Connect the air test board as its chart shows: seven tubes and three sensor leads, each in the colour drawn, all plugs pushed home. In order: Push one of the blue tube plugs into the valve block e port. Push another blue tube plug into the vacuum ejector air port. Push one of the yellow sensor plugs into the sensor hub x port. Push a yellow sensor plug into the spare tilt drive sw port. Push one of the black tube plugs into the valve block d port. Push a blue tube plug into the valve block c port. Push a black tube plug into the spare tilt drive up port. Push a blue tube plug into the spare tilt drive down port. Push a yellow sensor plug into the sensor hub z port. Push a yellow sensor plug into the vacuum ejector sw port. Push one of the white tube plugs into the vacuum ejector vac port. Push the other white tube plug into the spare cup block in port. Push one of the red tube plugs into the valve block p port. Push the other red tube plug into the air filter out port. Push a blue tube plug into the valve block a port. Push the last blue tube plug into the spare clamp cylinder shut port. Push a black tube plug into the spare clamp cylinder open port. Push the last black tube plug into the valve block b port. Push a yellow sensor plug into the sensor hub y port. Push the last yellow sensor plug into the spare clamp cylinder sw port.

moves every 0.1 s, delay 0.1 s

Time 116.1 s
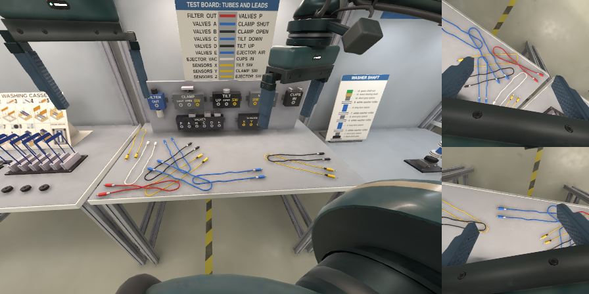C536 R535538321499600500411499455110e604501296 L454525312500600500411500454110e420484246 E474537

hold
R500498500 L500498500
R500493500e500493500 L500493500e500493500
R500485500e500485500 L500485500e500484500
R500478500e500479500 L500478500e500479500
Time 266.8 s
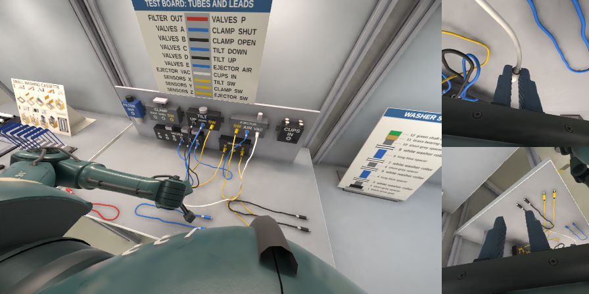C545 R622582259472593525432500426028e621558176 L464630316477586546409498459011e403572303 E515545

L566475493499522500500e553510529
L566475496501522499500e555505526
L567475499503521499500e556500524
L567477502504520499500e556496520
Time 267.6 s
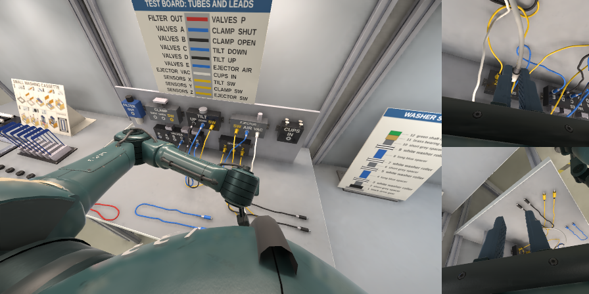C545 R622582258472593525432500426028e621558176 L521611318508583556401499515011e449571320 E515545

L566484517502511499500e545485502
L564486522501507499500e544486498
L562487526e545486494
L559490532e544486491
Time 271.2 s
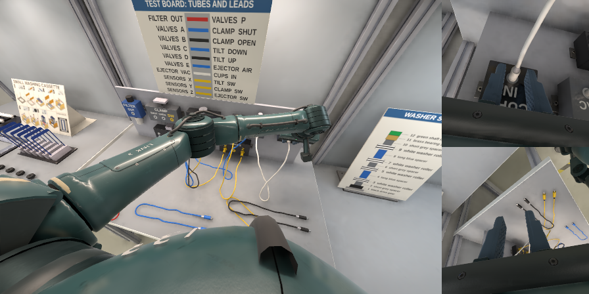C545 R622582259472593525432500426028e621558176 L569603358513583554403500525028e488557314 E515545

L495486485500499500500
L488473473499496500500
L478464464499491500500
L463463462498485500500e483490511
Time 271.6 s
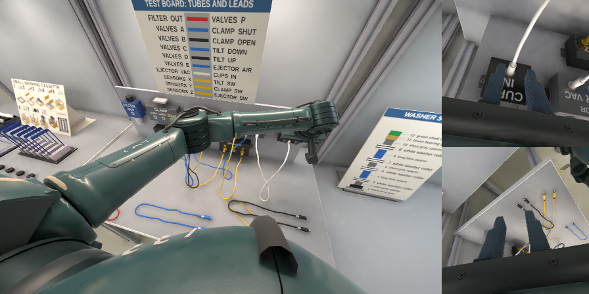C545 R622582258472593525432500426028e621558176 L564593348510584554402500519028e483555317 E515545

L450467466496481501500e476483514
L439476474495481501500e464475518
L433484480496482500500e457467518
Re500500500 L428491485497483500500e448463516
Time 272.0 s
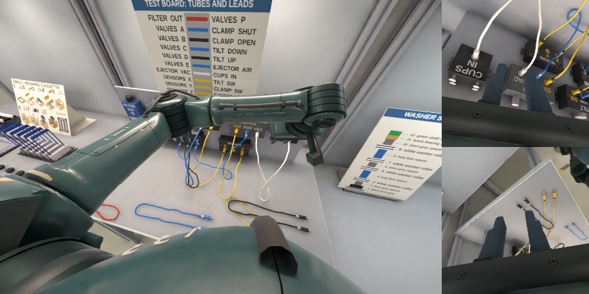C545 R622582258472593525432500426028e621558176 L543582337499586551400501496028e474549322 E515545

L427495488497484501500e445459510
L427500491497486501500e440459504
L427502493497487500500e439458496
L426505495498487500500e438464490
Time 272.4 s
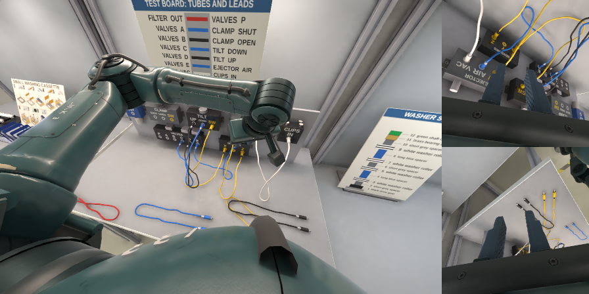C545 R622582258472593525432500426028e621558176 L510580331488587547404501473028e444528325 E515545

L426507496498487501500e437481487
L427509497499488501500e435499484
L428510498499489501500e433509479
L428512499498489501500e433511471
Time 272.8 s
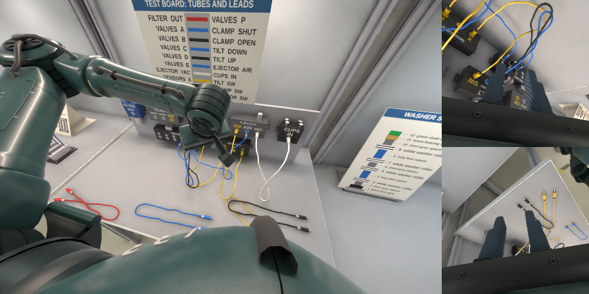C545 R622582258472593525432500426028e621558176 L479584329480588544410500457028e417525318 E515545

L427513500497488502500
L428514501497488502500
L429515502497489502500
L429517503499490501500
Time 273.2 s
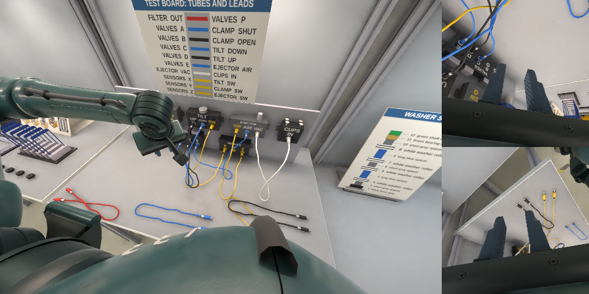C545 R622582258472593525432500426028e621558176 L453589329472589537417497445028e397530305 E515545

L430517503501491501500
L430517502502492501500
L430518502504493501500
L430520500505493502500
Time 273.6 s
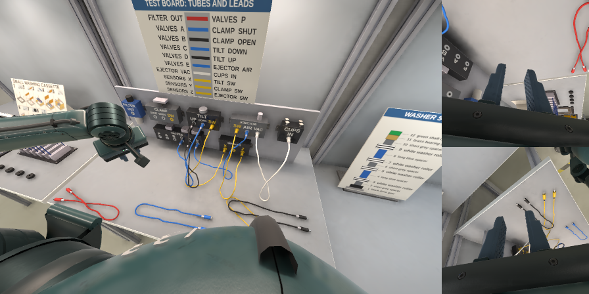C545 R622582258472593525432500426028e621558176 L420597330467588535425498434028e374542271 E515545

L430520499505492502500
L431521499504492502500e494508447
L432522500503492502500e498508458
L433524501503492502500
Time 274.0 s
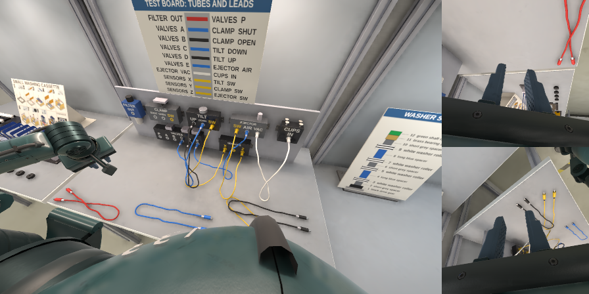C545 R622582259472593526432500426028e621558176 L391606329461585535433500426028e371546248 E515545

L433526501502491502500
L434528501501491502500
L436530501502491502500e500501498
L438534500502490502500e500503506
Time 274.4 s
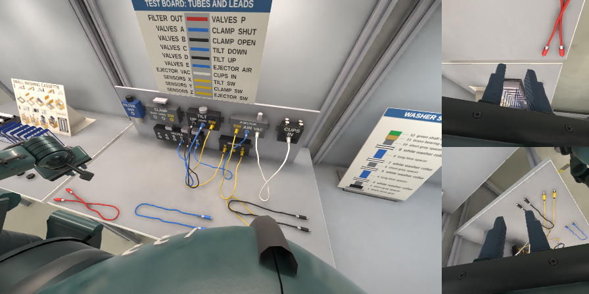C545 R622582258472593525432500426028e621558176 L362618329454583532443500418028e371545243 E515545

L442536499501490502500e500504515
L452538499501493501500e500497524
L464538498501495500500e500492529
L480530498e500489529
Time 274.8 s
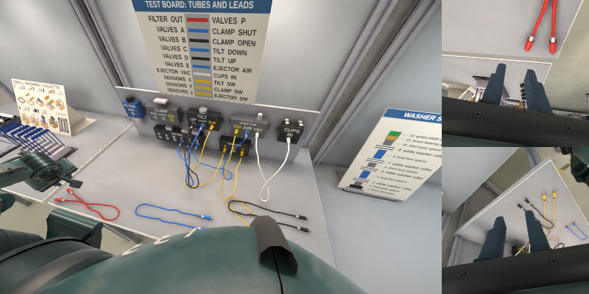C545 R622582258472593526432500426028e621558176 L343633327450582528452500412028e371547248 E515545

L493521499e502495521
L500510500e501499511
L501503501e500498505
Le500498503
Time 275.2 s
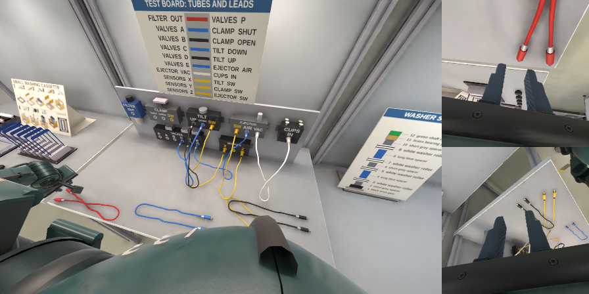C545 R622582259472593525432500426028e621558176 L339640326449582527453500412028e372543258 E515545

hold
hold
L498508498500499500500
L497516497499499499500
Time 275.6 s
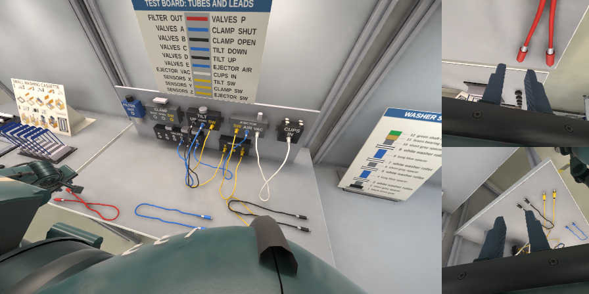C545 R622582258472593525432500426028e621558176 L339641326449582527454500411028e372542259 E515545

L497519497499499499500
L499518498
L500514498
L500509499500500500472
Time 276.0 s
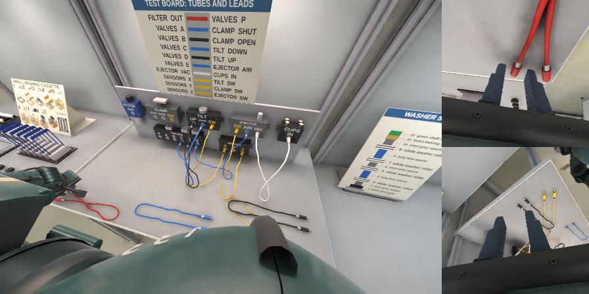C545 R622582258472593525432500426028e621558176 L338648325449582526454500411028e373544265 E515545

L500504500
L500503500
L502503503
hold
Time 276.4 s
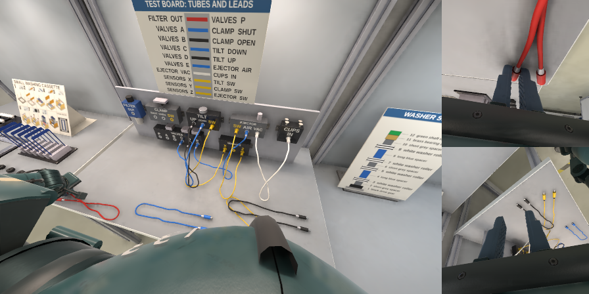C545 R622582259472593526432500426028e621558176 L337648324449582525455499411011e373544266 E515545

hold
L503502505
L503494505e498495496
L504482505501502499500e496492486
Re500498499 L507464503500507499500e494487470
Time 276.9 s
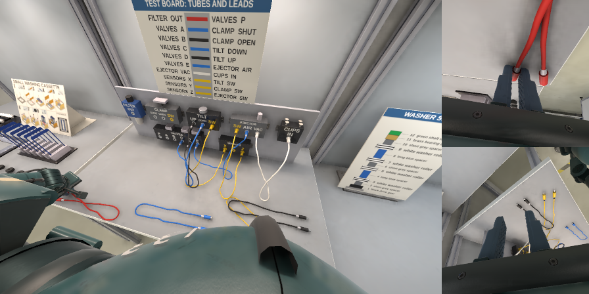C545 R622582258472593525432500426028e621558175 L338647325450582526454500411011e373543263 E515545

L517451507499514499500e495487460
L533452515497522498500
L548461524497528496500
L556474530496531497500
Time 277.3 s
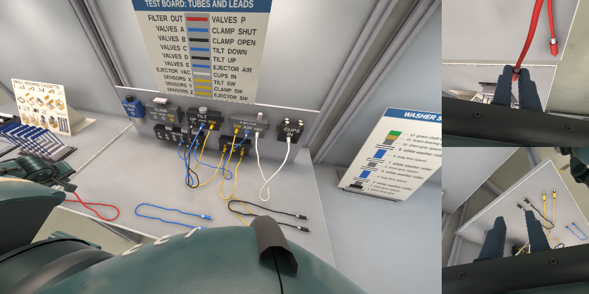C545 R622582259472593525432500426028e621557176 L346630329457584533439500421011e371538252 E515545

L560483532497530498500
L561492534498528499500
L561497535499527499500
L560502537501526500500
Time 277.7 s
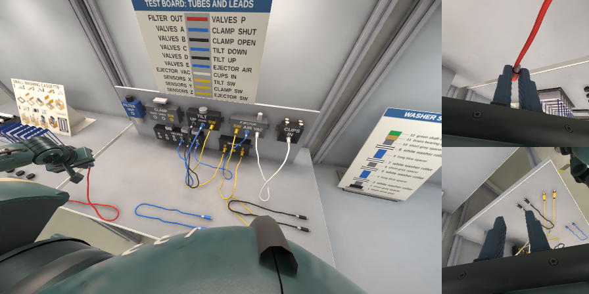C545 R622582259472593525432500426028e621557176 L373622344479587544409499459011e372538257 E515545

L558506539503525501500
L555510541505525501500
L552513543505524500500
L548516546505523500500
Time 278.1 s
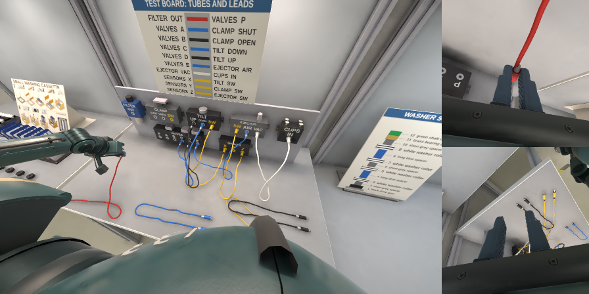C545 R622582258472593525432500426028e621557176 L397625361497585553400500495011e375544274 E515545

L543519548505522500500
L533519547504516500500e525515544
L523516542502510500500e526512540
L513509532
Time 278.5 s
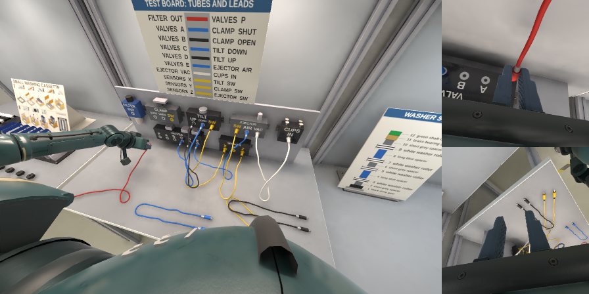C545 R622582258472593525432500426028e621557175 L414634381513582556403500523011e385550292 E515545

L506505520
L501502509
L500501503500500500500
hold
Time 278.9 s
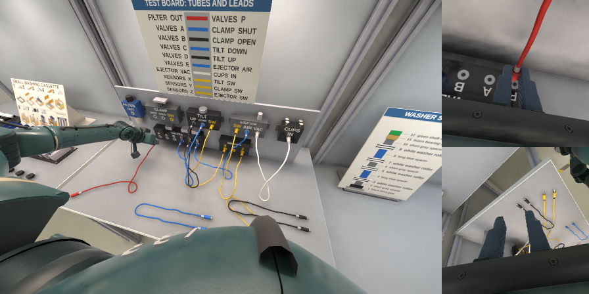C545 R622581258472593525432500426028e621557176 L416635388514582556403500525011e389552297 E515545

hold
hold
L498500504501500500500
L496500509
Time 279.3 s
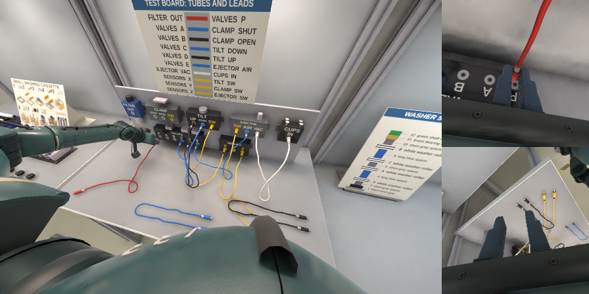C545 R622581258472593525432500426028e621557176 L416635389514582556403500525011e389552297 E515545

L497501512
L500501511501500499500
L502500510
L502499510
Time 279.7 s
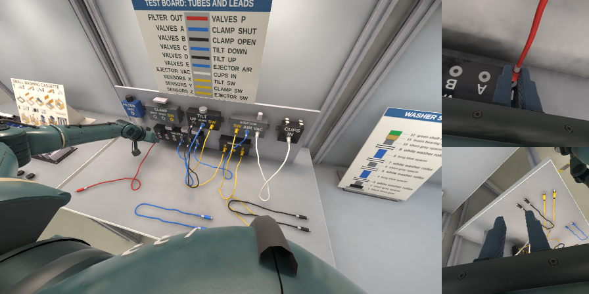C545 R622581258472593525432500426028e621557176 L416636393515581556403500525011e391553299 E515545

L504499509
L504499510501500500500
L506499512502500500500
L507498515503500499500
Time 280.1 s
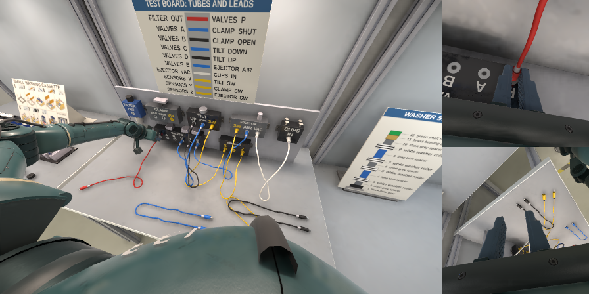C545 R622581259472593526432500426028e621557176 L416636396515582556403500525011e393554302 E515545

L508498517
L509497518504500498500
hold
hold
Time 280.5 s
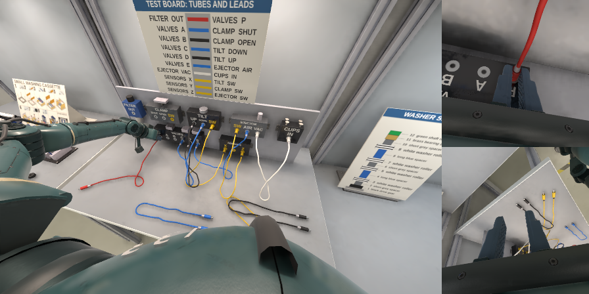C544 R622581259472593526432500426028e621557177 L417636397514582556403500525011e395555303 E515545

L504499507503500499500
L500499501502500500517
L500500500
hold
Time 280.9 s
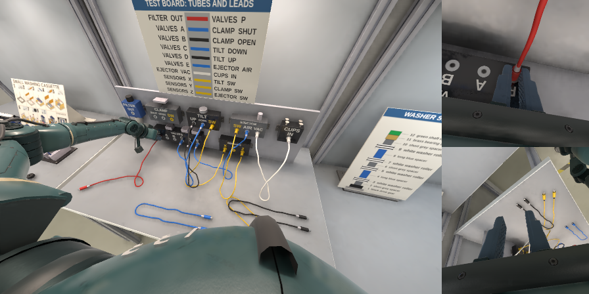C545 R622581258472593525432500426028e621557176 L417635397514581556403500525016e394554302 E515545

hold
L499499498500500500500
L498494492
L495487484500499500500
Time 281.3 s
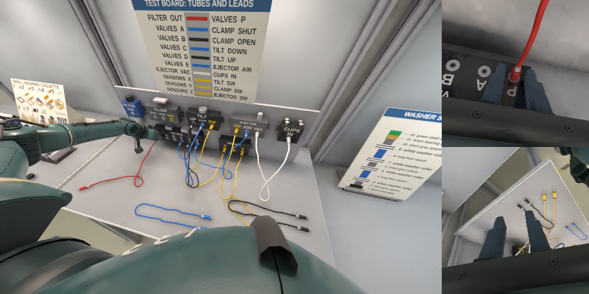C545 R622581258472593525432500426028e621557176 L416635396514581557403499525028e392554300 E515545

L490478468499494499500
L485472454498488499500
L479470444495478500500
L474472441493468500500
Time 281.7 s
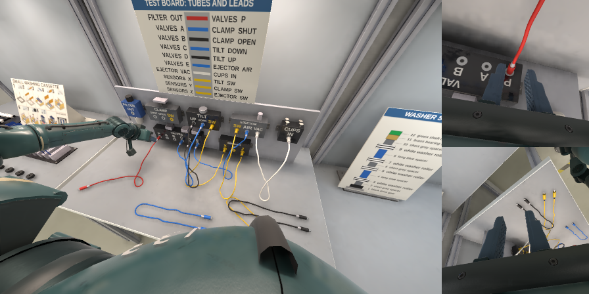C545 R622582258472593525432500426028e621557176 L413627384509582557401500516028e383548290 E515545

L467476441492460499500
L461482443491456497500
L456488447492453496500
L453494452494452496500
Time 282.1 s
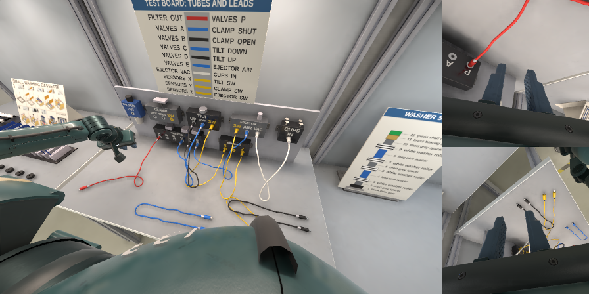C545 R622582258472593525432500426028e621557176 L397616356479588543410501456028e374542270 E515545

L450501459497452498500
L449506465499453500500
L448512471500453502500
L449517476501453505500
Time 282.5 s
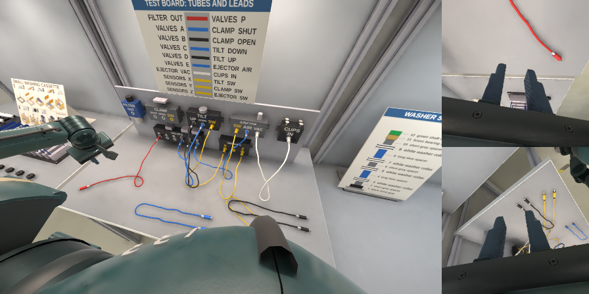C545 R622582258472593525432500426028e621557176 L377616339459589519460500409028e373540265 E515545

L452524483500453508500
L457531487499455509500
L466537492499462507500e514515539
L477539496499472504500e517514538
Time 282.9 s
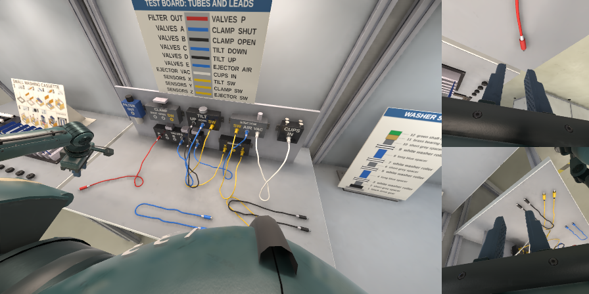C545 R622582258472593525432500426028e621557176 L359625333447584490518499402028e375543273 E515545

L488532500500484502500
L496522501
L500511500
hold
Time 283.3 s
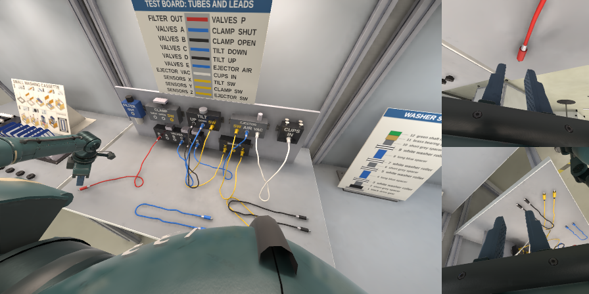C545 R622582258472593525432500426028e621557175 L352640331448582475544500410028e381549285 E515545

hold
hold
L499507497500498501500
L498514494499496501500
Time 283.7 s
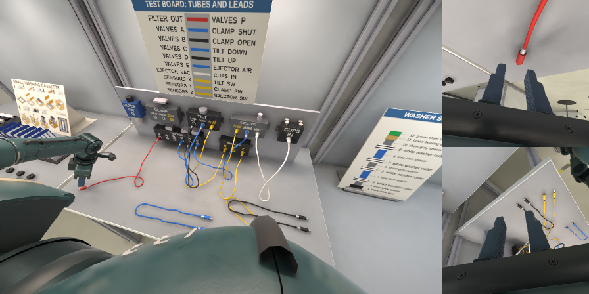C545 R622582258472593525432500426028e621557176 L353640331448582475544500410028e381550286 E515545

L498519494
L498518496
L499513498
L500508499500500500472
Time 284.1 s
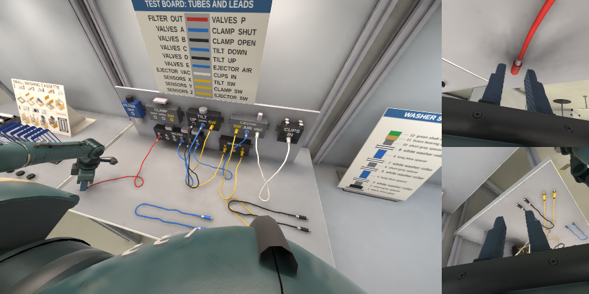C545 R622582258472593525432500426028e621557175 L352647329449581472547499412028e383553288 E515545

L500504500
hold
hold
hold
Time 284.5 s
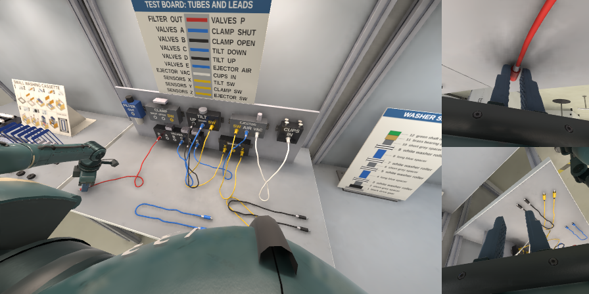C545 R622582259472593526432500426028e621557176 L352648329449581472547499412011e383554289 E515545

hold
L499501501
L499493501
L500481502501502500500
L502462504501511499500
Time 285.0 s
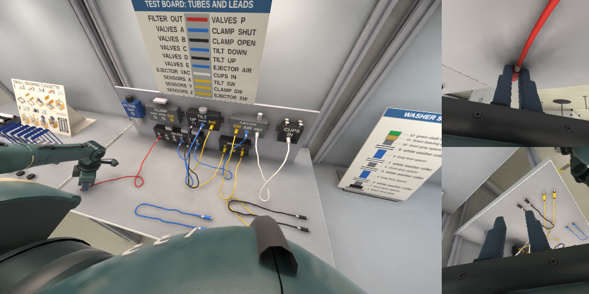C545 R622582258472593525432500426028e621557175 L352647329449581472547499412011e383553288 E515545

L506448508501522497500
L510447514501533495500
L514454520501541492500
L518461525500544492500
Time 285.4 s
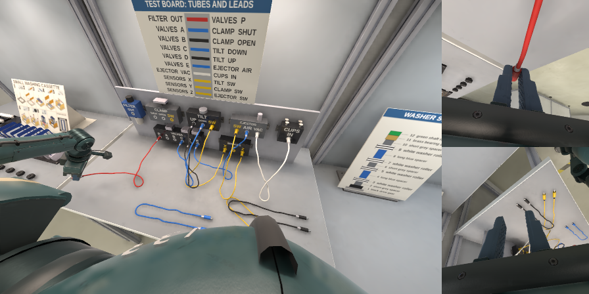C545 R622582259472593525432500426028e621557176 L355627334447585494512500401011e374542271 E515545

L521466529499545493500
L524471532498545495500e497498487
L526474535499545497500e499501495
L527477538500546500500e500501502
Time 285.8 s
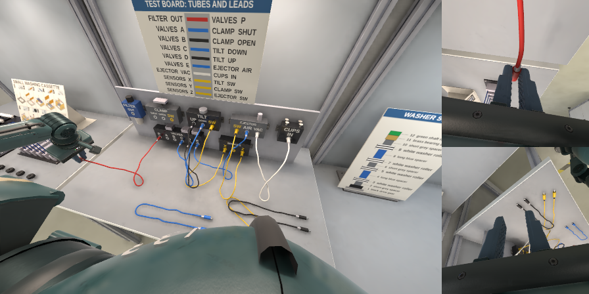C545 R622582258472593525432500426028e621557176 L364612346462590522449500414011e373540264 E515545

L528480541502546502500e501501508
L530483543505546504500
L530486545507545504500
L528490547508542503500
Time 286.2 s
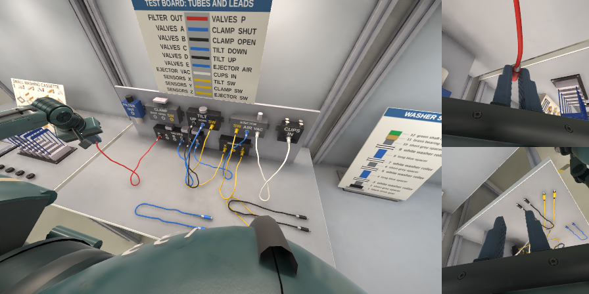C545 R622582258472593525432500426028e621557176 L376604364483588545406500465011e374541268 E515545

L526493548509540502500
L523497548507533501500
L519500547504524500500e519504543
Re500501500 L514502539502514500500e521502538
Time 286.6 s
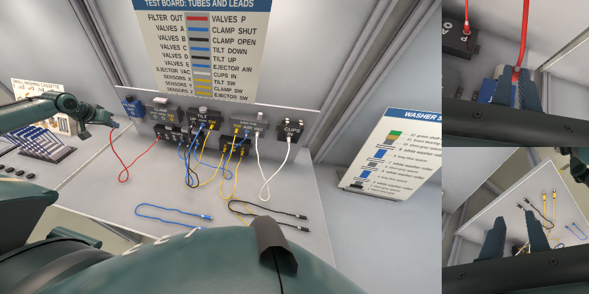C545 R622581258472593525432500426028e621557176 L386602382507583556401500513011e377543278 E515545

L509502526
L504502512
hold
hold
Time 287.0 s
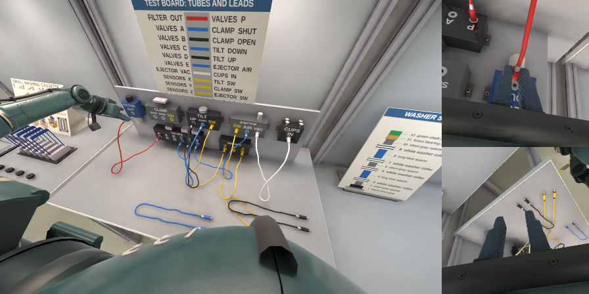C545 R622582258472593525432500426028e621557176 L390603394514582556403500525011e383544290 E515545

hold
hold
L500500500
L499500503499500501500
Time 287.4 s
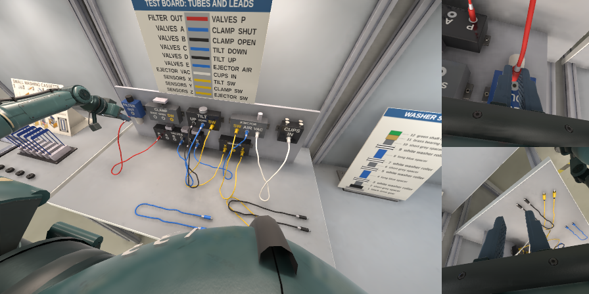C545 R622582258472593525432500426028e621558176 L390603394514582556403500525011e383544290 E515545

L498500509497501501500
L499500513497501501500
L500501515497500501500
L501501513
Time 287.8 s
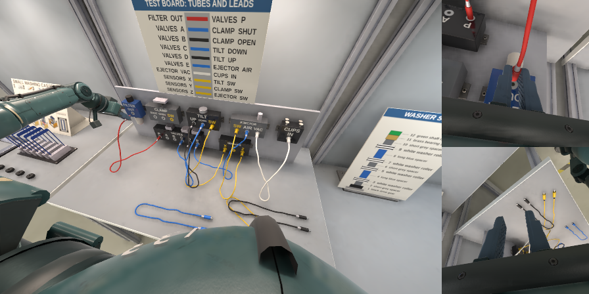C545 R622582258472593525432500426028e621558176 L389603398514584553403500526011e388544297 E515545

L502500511
L503499510
L505499509501500500500
L507499511
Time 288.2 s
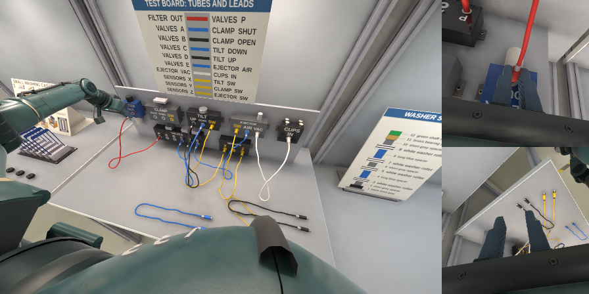C545 R622582259472593526432500426028e621558176 L390604402513585551403500525011e391545301 E515545

L508499513503501499500
L510498515
L512498517504501499500
L513498518
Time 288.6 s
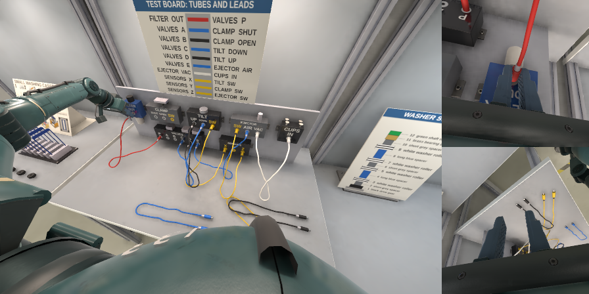C544 R622582259472593526432500426028e621558177 L390604404513585551403500526011e393546303 E515545

L512498518505501498500
L512498516
hold
hold
